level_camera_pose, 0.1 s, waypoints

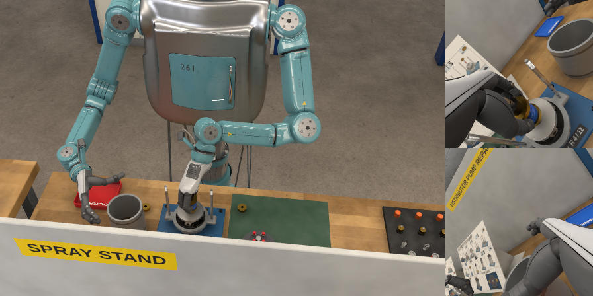R -302 1041 829, 96 6 -27, -27 0 -96, 96, tips 15 -36 107, 21 129 107, 4 130 109. L -87 1069 837, 0 100 0, 36 0 93, 29, tips 16 -24 124, 24 -68 126, 6 -68 125. Base. Camera 1190, 0 71 70, 100 -1 0
R424760457596506473473500404096t500500500i500500500m500500500 L478767459500600500536500593029t500500500i500500500m500500500 B500500500

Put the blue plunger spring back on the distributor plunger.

R428768457596507473473500404096t500513510i500485511m500486511 L478767459500600500536500593031t500501500i500499500m500499500
